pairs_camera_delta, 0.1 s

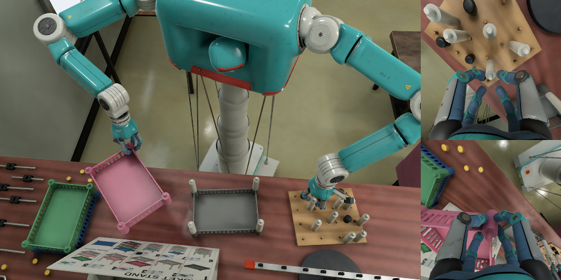R -273 25 1106, 6 69 72, 99 7 -15, 17, tips 0 -14 122, 15 0 121, 0 16 122, -16 0 122. L 358 196 1099, 5 53 84, 10 84 -54, 31, tips 0 23 123, 22 0 123, 0 -22 123, -22 0 123. Base. Camera 1168, -6 -53 -85

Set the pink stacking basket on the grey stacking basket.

R: position x=+38 y=+3 z=+1 rotation rx=-1.0 ry=-4.9 rz=-8.1 grip=-15 thumb thumb_x=+0 thumb_y=+31 thumb_z=-25 index index_x=-39 index_y=+0 index_z=-36 middle middle_x=+0 middle_y=-42 middle_z=-42 ring ring_x=+41 ring_y=+0 ring_z=-43 | L: position x=+0 y=+0 z=+0 grip=-1 thumb thumb_x=+0 thumb_y=+0 thumb_z=+0 index index_x=+0 index_y=+0 index_z=+0 middle middle_x=+0 middle_y=+1 middle_z=+0 ring ring_x=+0 ring_y=+0 ring_z=+0
